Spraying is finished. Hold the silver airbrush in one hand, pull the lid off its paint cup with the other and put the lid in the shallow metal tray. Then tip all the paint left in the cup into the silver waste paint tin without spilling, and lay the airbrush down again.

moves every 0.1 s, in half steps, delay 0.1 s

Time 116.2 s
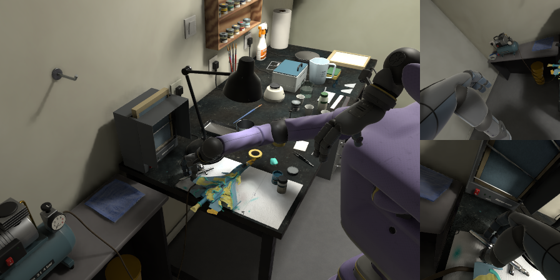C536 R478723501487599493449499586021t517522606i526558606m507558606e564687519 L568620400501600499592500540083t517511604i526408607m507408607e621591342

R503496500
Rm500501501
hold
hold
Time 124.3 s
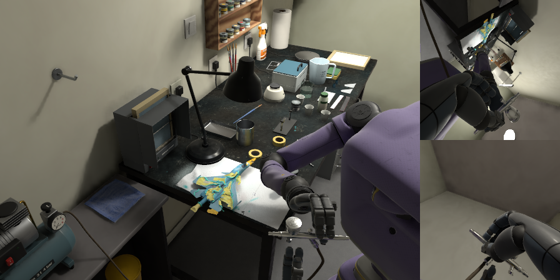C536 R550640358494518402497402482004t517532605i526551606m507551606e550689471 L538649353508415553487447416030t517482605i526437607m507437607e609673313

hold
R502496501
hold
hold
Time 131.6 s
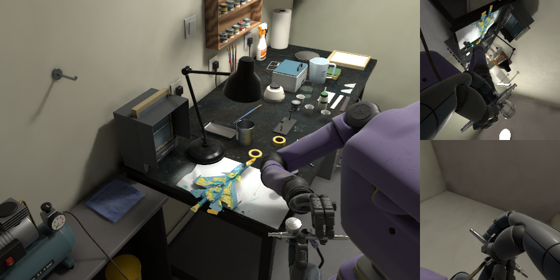C536 R550640358494518402497402482004t518532605i526551606m507551606e550689471 L540641359503414552486448415007t517472605i526449607m507449607e612673309

Lt500503500i500497500m500497500
hold
Lt500502500
Lt500501500i500498500m500498500
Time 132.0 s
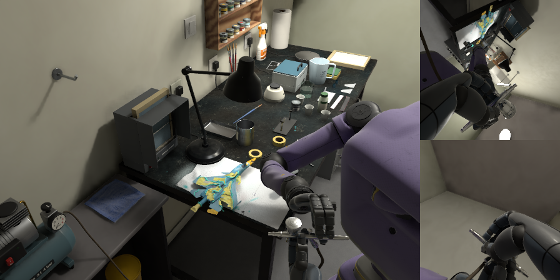C536 R550640358494518402497402482004t518532605i526551606m507551606e550689471 L540641359503414552486448415013t517475606i526446607m507446607e612673309

hold
hold
hold
L504498501
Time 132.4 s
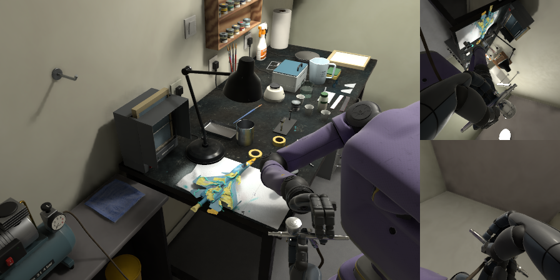C536 R550640358494518402497402482004t518532605i526551606m507551606e550689471 L540641359503414552487448415015t517475606i526445607m507445607e612673309

L503500500
hold
hold
hold
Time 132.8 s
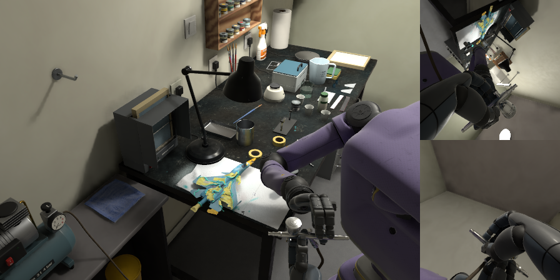C536 R550640358494518402497402482004t518532605i526551606m507551606e550689471 L540642358503414552487448415015t517475606i526444607m507444607e612673309

Lt500495500i500506500m500506500
hold
Lt500495500i500506500m500506500
Lt500499499i500501499m500501499
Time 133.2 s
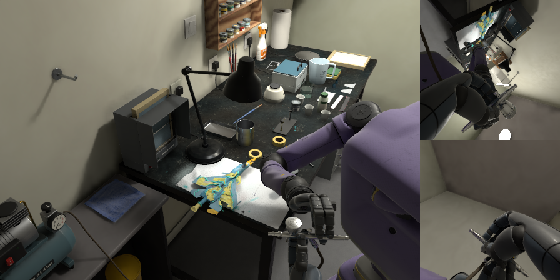C536 R550640358494518402497402482004t517532605i526551606m507551607e550689471 L540642358503415552486448415009t517472606i526448607m507448607e612673309

Lt501495498i500503498m500502498
Lt501492497i500505497m500503498
Lt501490497i500507497m500504498
hold
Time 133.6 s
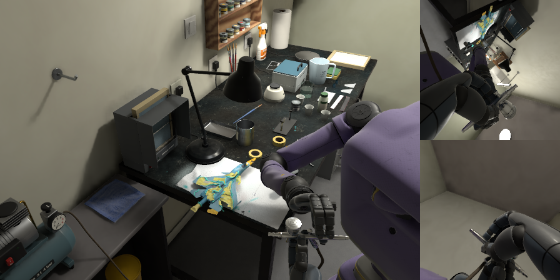C536 R550640358494518402497402482004t518532605i526551606m507551606e550689471 L540642358503414552486448415007t517472605i526449606m507449606e612673309

hold
hold
hold
hold
Lt500495499i500503499m500502500
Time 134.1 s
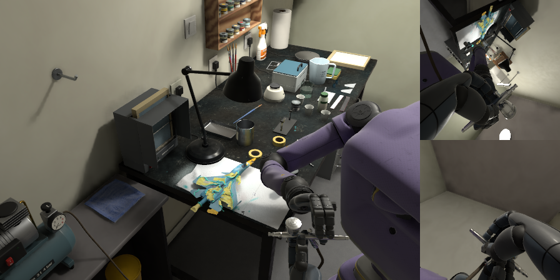C536 R550640358494518402497402482004t518532605i526551606m507551606e550689471 L540642358503414552486448415007t517471605i526449606m507449606e612673309

Lt501500500i500501500m500501500
Lt500502500i500498500m500498500
Lt500503500i500497500m500497500
hold
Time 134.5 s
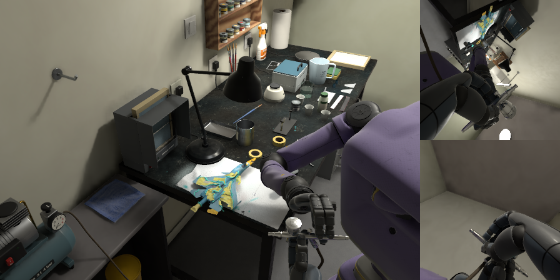C536 R550640358494518402497402482004t518532605i526551606m507551606e550689471 L540642358503414552486448415010t517473605i526447607m507447607e612673309

Lt500501500
Li500499500m500499500
Li500499500m500499500
L503496502t500501500
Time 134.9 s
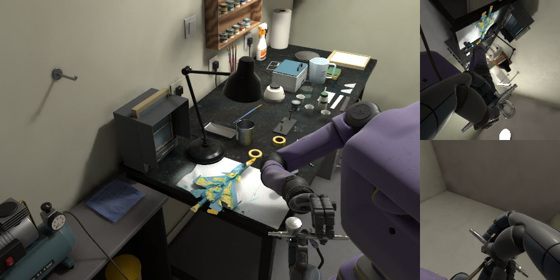C536 R550640358494518402497402482004t518532605i526551606m507551606e550689471 L540642358503414552487448415013t517474605i526445607m507445607e612673309

hold
L503494502
hold
L503496502
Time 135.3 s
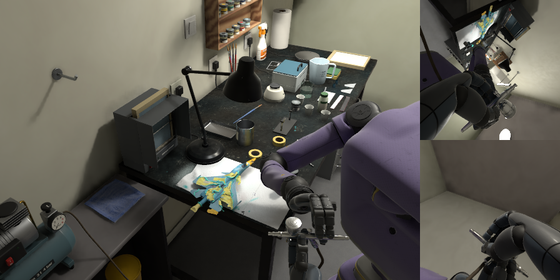C536 R550640358494518402497402482004t518532605i526551606m507551606e550689471 L540641359504414552486448415015t517475605i526445607m507445607e612673309

L503496502
hold
hold
hold
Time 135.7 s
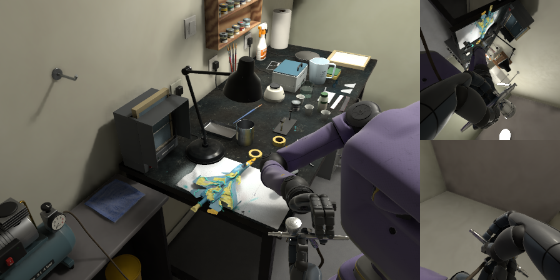C536 R550640358494518402497402482004t518532605i526551606m507551606e550689471 L540641359503414552486448415015t517475605i526445607m507445607e612673309

L502500501
hold
hold
hold
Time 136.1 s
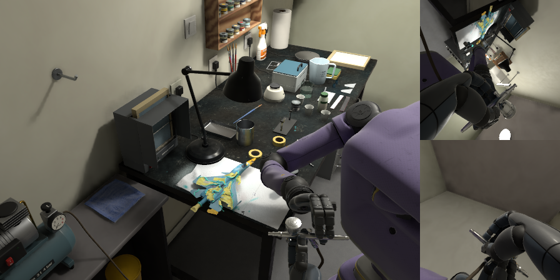C536 R550640358494518402497402482004t518532605i526551606m507551606e550689471 L540642359503414552487448415015t517475605i526445607m507445607e612673309

Lt500496500i500505500m500505500
L504496501
Lt500496500i500505500m500505500
Lt500500501i500501500m500503500
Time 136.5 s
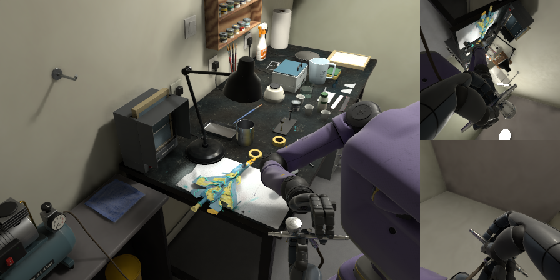C536 R550639358494518402497402482004t517532605i526551606m507551607e550689471 L540641359503415552486448415009t517473606i526448607m507448607e612673309

Lt500497499i500503499m500502499
Lt501493498i500505498m500503499
Lt501490497i500507497m500504498
hold
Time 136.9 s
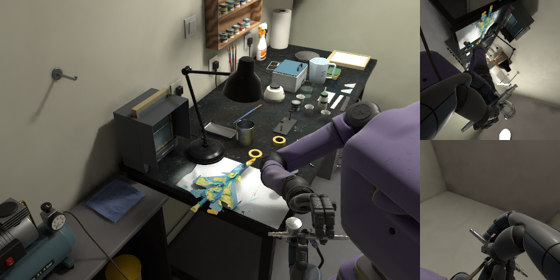C536 R550639358494518402497402482004t518532605i526551606m507551607e550689471 L540641358503414552486448415007t517472605i526449607m507449607e612673309

Lt501490497i500508497m500505498
hold
hold
hold
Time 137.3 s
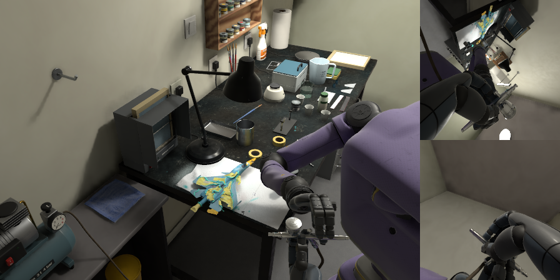C536 R550640358494518402497402482004t518532605i526551606m507551607e550689471 L540641358503414552487448415007t517472605i526449607m507449607e612673309

Rt501520492i500486494m500492497 Lt502481493i500513494m500508497
Rt501500500i500499500m500499500 Lt504470485i500521488m500512494
Rt500498500i500502500m500502500 Lt505464480i500525484m500515493
Rt500496500i500504500m500504500
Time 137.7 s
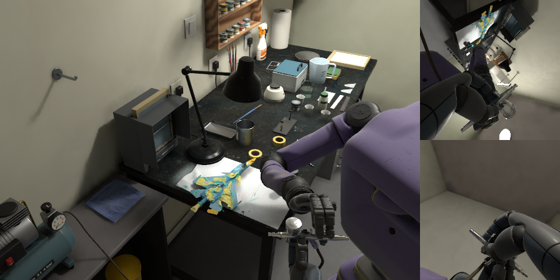C536 R550639358494518402497402482007t518529606i526552607m507552607e550689471 L540641358503414552487448415005t517470605i526450607m507450607e612673309

Rt500490499i500511499m500511499 Lt505465480i500525484
Rt500488499i500511499m500511499
Rt500491500i500506500m500506500
R502498501t499497500i500501500m500501500
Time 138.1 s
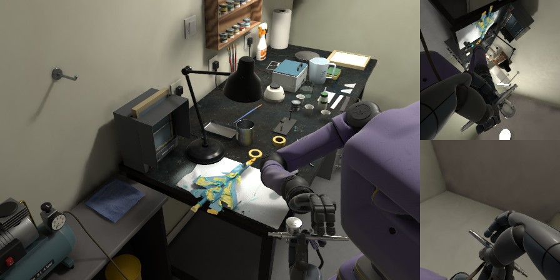C536 R550639358494518402497402482028t517519605i526563606m507563606e550689471 L540642358503414552487448415004t517470605i526450606m507450607e612673309

R502498504
R502496507
R504494515i500499500m500499500
R505492524
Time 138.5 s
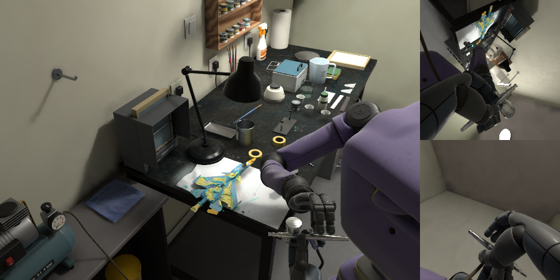C536 R550639360494518402497402482027t517519605i526562606m507562606e550689472 L540642358503414552487448415004t517470605i526450606m507450607e612673309

R507490528501502498500
R507488528504506495500
R512482521508512493500
R517478510511518488500
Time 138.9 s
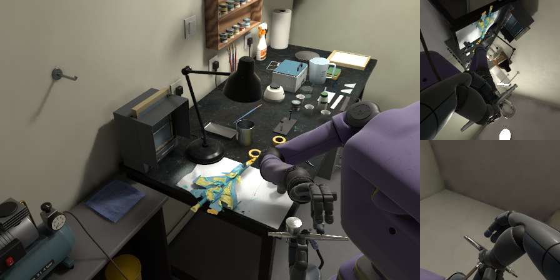C536 R551637365490521403493402479026t517519605i526561606m507561606e549687477 L540642358503415552487448415004t517470605i526450606m507450607e612673309

R519474501514522485500
R520474497517524483500
R515474496519524481500
R512474497520524480500
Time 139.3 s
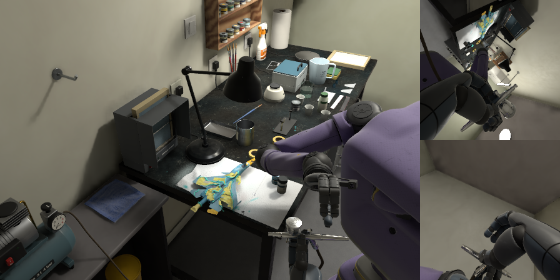C536 R554632365477534409477407471026t517519605i526561606m507561606e545680471 L540641358504414552487448415004t517470605i526450606m507450607e612673309

R509476494521524478500e485442456
R506478495521522478500
R501480496523522479500
R498482496524520478500
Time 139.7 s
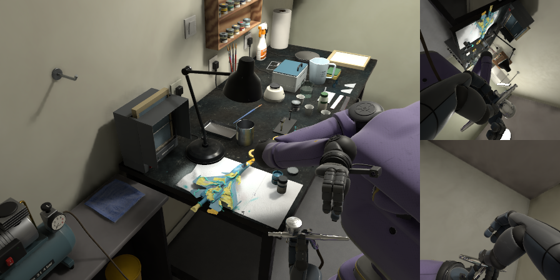C536 R555629364470550419459416463026t517519605i526561606m507561606e543670463 L540641358504414552487448415004t517470605i526450606m507450607e612673309

R495480496524518478500
R492480497524518478500
R491484496525518479500e503436472
R489486494525516479500e502420487
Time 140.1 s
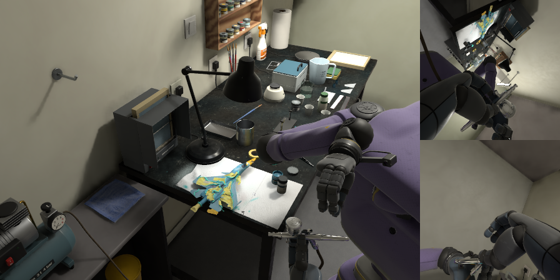C536 R553625363470571436438435456026t517519605i526561606m507561606e544653452 L540642358504414552486448415004t517470605i526450606m507450607e612673309

R484486495525516479500e504414498
R482486497527514477500e509416502
R481488496528512479500e514420501
R476490495528512479500e519428494
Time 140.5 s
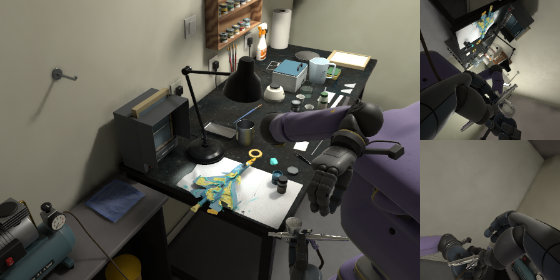C536 R549623363477587455424456452026t517519605i526561606m507561606e546634452 L540641358504414552487448415004t517470605i526450606m507450607e612673309

R475492497529512481500e521442488
R472492497529512481500e525444483
R471492496529512481500e526456475
R469494495530510483500e532464464
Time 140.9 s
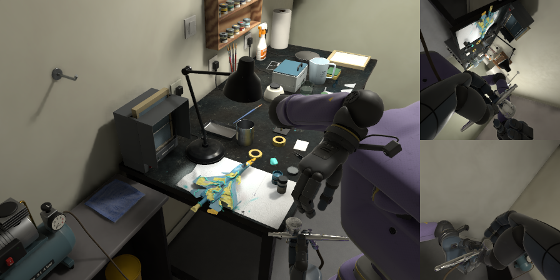C536 R542622362488597477414478453026t517519605i526561606m507561606e551622448 L540642358503414552487448415004t517470605i526450606m507450607e612673309

R469498495529508484500e534464461
R471498496526508485500e537464463
R478496499520508490500e534470471
R489496502512504494500e523480482
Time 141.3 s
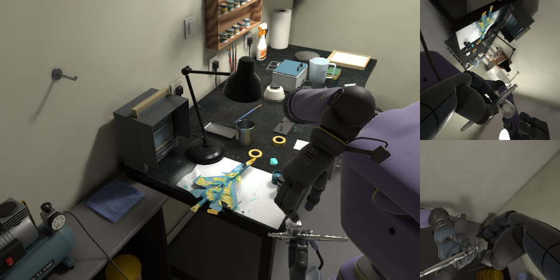C536 R537622361498600496411496455026t517519605i526561606m507561606e557616442 L540642358503414552486448415004t517470605i526450606m507450607e612673309

R493498502505502496500
hold
hold
hold
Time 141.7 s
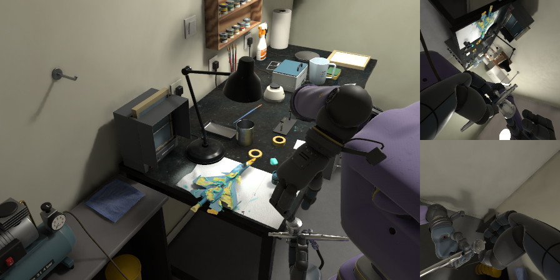C536 R536622361500600500410500457026t517519605i526561606m507561606e561613440 L540642358504414552487448415004t517470605i526450606m507450607e612673309

R502498504500500500500
hold
L502496504
hold
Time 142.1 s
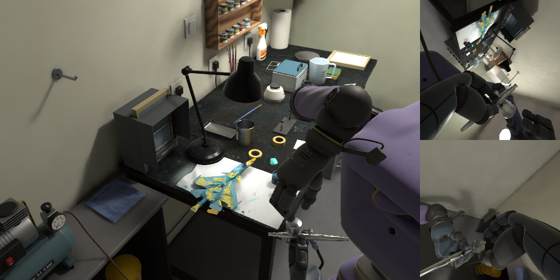C536 R536622362500600500410500457026t517519605i526561606m507561606e561613440 L540641358504414552486448415004t517470605i526450606m507450607e612673309

hold
hold
R502502501499500502500t500495500i500505500m500505500
R500506500496500502500e494504508
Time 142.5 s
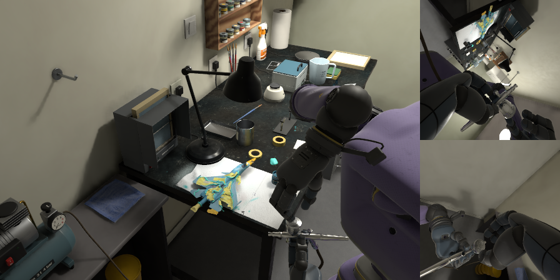C536 R536623361500600500410500457027t517519605i526562606m507562606e560613440 L540641358504414552487448415004t517470605i526450606m507450607e612673309

R500512500490500503500t500496500i500504500m500504500e487502518
R502518501489500504500e482508524
R502524501492500504500e483514517
R501522498
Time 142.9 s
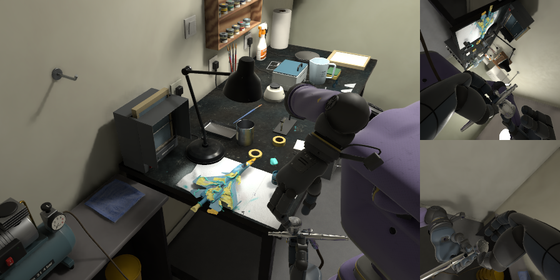C536 R535627361497600493410494457035t516515605i526565606m507565606e557614445 L540642359504414552486448415004t517470605i526450606m507450607e612673309

R502514501498500499500
R503508502
hold
R502498501 L503496502
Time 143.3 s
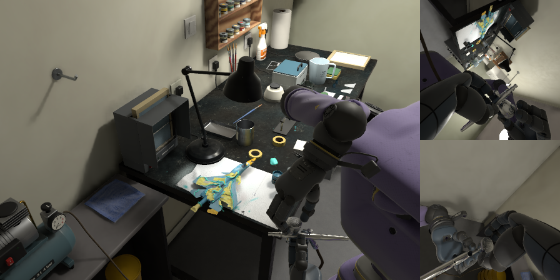C536 R535630361498600493410495457035t516515605i526565606m507565606e556615445 L540641359504414552487448415004t517470605i526450606m507450607e612673309

R502498501
hold
Rt500505500i500495500m500495500
hold
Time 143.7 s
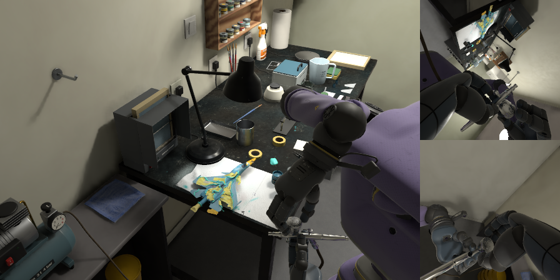C536 R535630360498600493410495457034t516516605i526565606m507565606e556615445 L540641359504414552487448415004t517470605i526450606m507450607e612673309

Ri500495500m500495500
Rt500504500i500495500m500495500
Rt500501500i500499500m500499500
Rt501503499i500498499
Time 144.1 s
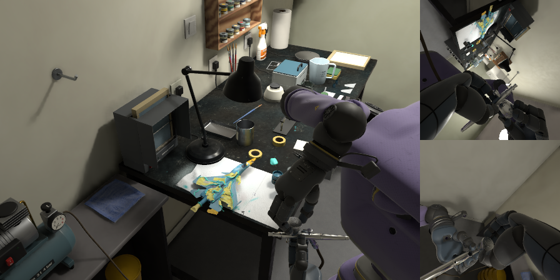C536 R535630360498600493410495457024t517519606i526559607m507559607e556615445 L540641358503414552487448415004t517470605i526450606m507450607e612673309

hold
Rt501506499i500496499m500498499
Rt500505500
Rm500498500
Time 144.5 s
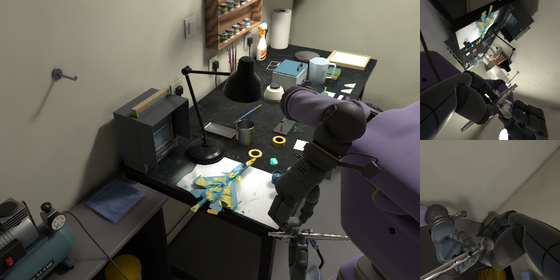C536 R535630360498600493410495457023t517520605i526559606m507559606e556615445 L540641358503414552487448415004t517470605i526450606m507450607e612673309

hold
hold
hold
hold
hold
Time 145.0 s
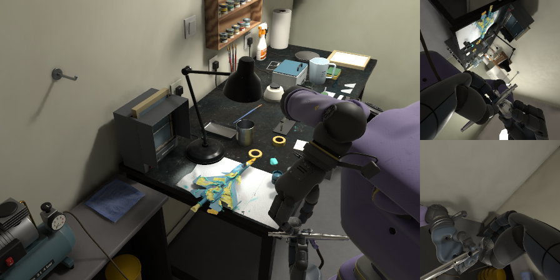C536 R535630360498600493410495457023t517520606i526559606m507559606e556615445 L540641358503414552487448415004t517470605i526450606m507450607e612673309

hold
Rt500502500i500499500m500499500
Rt500501500i500501500m500501500
Rt500498500i500502500m500502500
Rt500496500i500504500m500504500 Lt504465480m500515492
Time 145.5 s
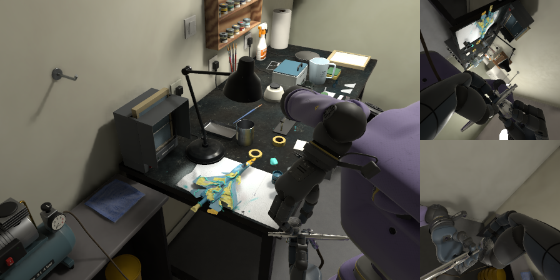C536 R535630360498600493410495457024t517519606i526559607m507559607e556615445 L540641359503414552487448415004t517470605i526450606m507450607e612673309

Rt500496500i500504500m500504500
Rt500497500
Ri500502500m500502500
hold
